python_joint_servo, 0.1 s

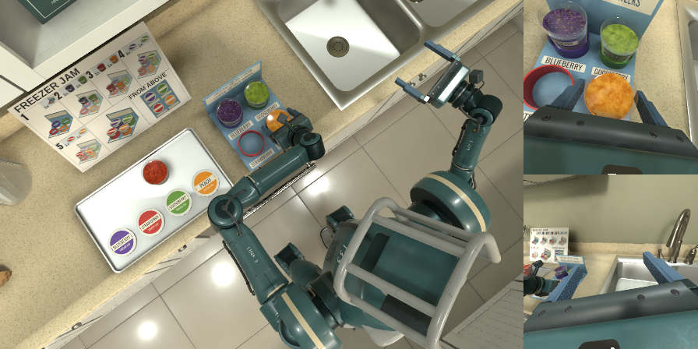R joints -7 27 57 139 -100 70 -26, 376 -396 294, 97 25 -7, 26 -95 16, 110. L joints 79 2 -101 91 -147 83 98, 516 -76 51, 71 0 -71, 0 -100 0, 89. Torso joints 448. Base. Camera 258 185 1239, 13 -10 -99, -60 -80 0
right.servo_j([-0.118, 0.474, 0.998, 2.421, -1.747, 1.214, -0.445])
right.gripper.move(0.110)
left.servo_j([1.374, 0.032, -1.756, 1.580, -2.568, 1.448, 1.713])
left.gripper.move(0.089)
torso.move(0.448)
base.move(0.000, 0.000, 0.000)

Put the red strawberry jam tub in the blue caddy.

right.servo_j([-0.119, 0.474, 1.000, 2.422, -1.746, 1.214, -0.445])
left.servo_j([1.393, 0.035, -1.739, 1.605, -2.549, 1.472, 1.708])
